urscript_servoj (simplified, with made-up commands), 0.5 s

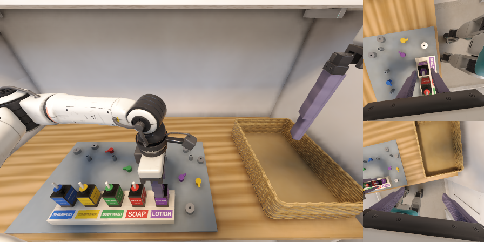R joints 140 36 -111 96 -50 97 -125, 405 -173 392, 0 0 -100, 0 -100 0, 128. L joints 87 48 -85 129 -90 93 11, 340 167 151, 0 0 -100, -94 -34 0, 47. Torso joints 399. Base. Head 20 37. Camera 152 30 562, 75 27 -60, 34 -94 0
right: servoj([2.4491, 0.6259, -1.9379, 1.6763, -0.8687, 1.6941, -2.1786])
right: rq_move(0)
left: servoj([1.5154, 0.8420, -1.4886, 2.2475, -1.5732, 1.6255, 0.1845])
left: rq_move(162)
set_torso([0.399])
set_base([0.000, 0.000, 0.0000])
set_head([0.3485, 0.6494])

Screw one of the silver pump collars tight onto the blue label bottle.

left: servoj([1.5393, 0.8400, -1.4658, 2.2457, -1.5355, 1.6473, 0.1866])
left: rq_move(156)
set_base([0.000, 0.000, 0.0002])
